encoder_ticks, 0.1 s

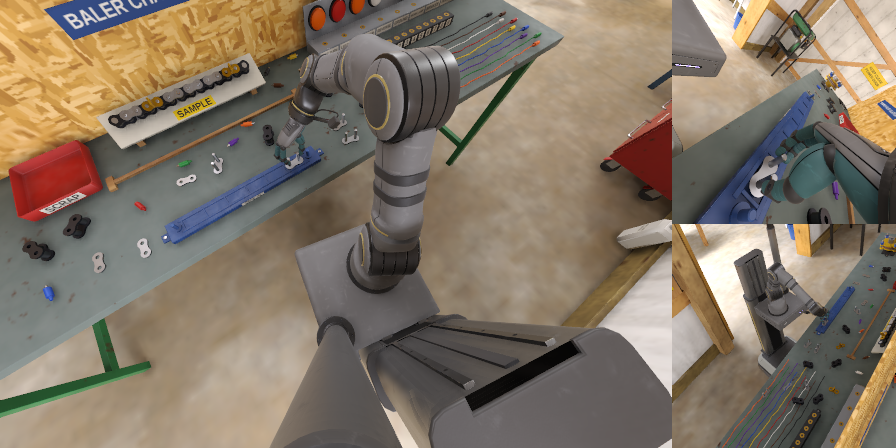R joints 19 20 21 106 32 66 -120, 421 96 51, 4 1 -100, -25 97 0, 33, tips 13 16 105, 20 61 105, 5 61 105. Torso joints 513. Base. Camera -8 137 579, 34 -14 -93, -37 -93 0
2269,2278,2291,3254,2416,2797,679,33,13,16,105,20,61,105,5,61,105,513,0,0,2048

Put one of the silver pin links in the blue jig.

2269,2278,2291,3255,2417,2796,678,32,13,16,105,20,61,105,5,61,105,513,0,0,2048
